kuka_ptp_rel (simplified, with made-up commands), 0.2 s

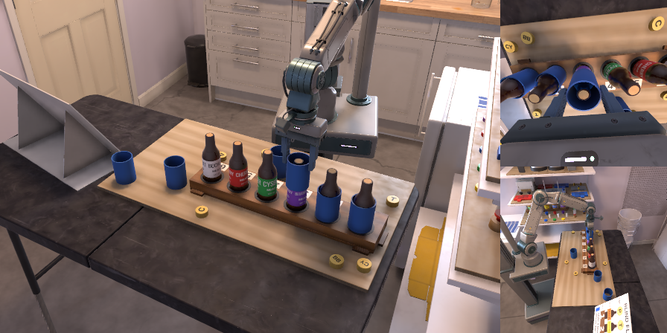R joints -34 31 -47 91 23 68 -1, 582 11 184, 1 -1 -100, -29 -96 0, 58. Torso joints 547. Base. Camera 1541 107 851, -79 -18 -58, -21 98 -1

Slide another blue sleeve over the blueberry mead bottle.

PTP_REL {A1 0.71, A2 1.50, A3 1.44, A4 2.76, A5 1.29, A6 -4.06, A7 -1.04}
GRIP(48.0)
